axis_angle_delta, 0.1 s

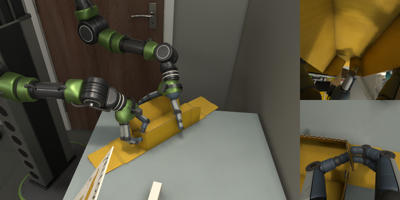R 537 -71 864, 49 -11 -86, -27 -96 -3, 0, tips 0 -5 126, 12 8 130, -12 10 132. L 547 56 870, -17 -46 -87, 93 -38 2, 126, tips 0 104 126, 12 -102 129, -12 -101 130. Base. Camera 818 -578 1476, -35 72 -61, 90 43 -1

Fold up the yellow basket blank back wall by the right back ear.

right position: 0.1 0.0 -0.1; rotation: 0.82 0.56 -0.07 0.6; thumb: 0.0 -0.1 0.0; index: 0.0 -0.1 0.0; middle: 0.0 -0.1 0.0
left position: -0.7 0.1 -1.2; rotation: -0.01 1.00 0.05 2.5; thumb: 0.0 -0.4 0.4; index: 0.0 0.1 0.1; middle: 0.0 -0.2 -0.1
base: 0.0 0.0 0.0
